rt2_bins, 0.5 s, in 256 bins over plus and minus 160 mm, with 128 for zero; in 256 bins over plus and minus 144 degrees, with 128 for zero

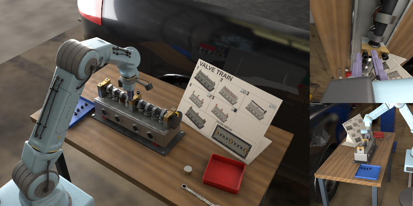R 567 16 193, 0 -1 -100, 93 38 0, 21. Base. Camera -224 -666 1030, 63 44 -64, 57 -82 0

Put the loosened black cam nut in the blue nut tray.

0 129 135 128 128 128 78 182 128 128 128
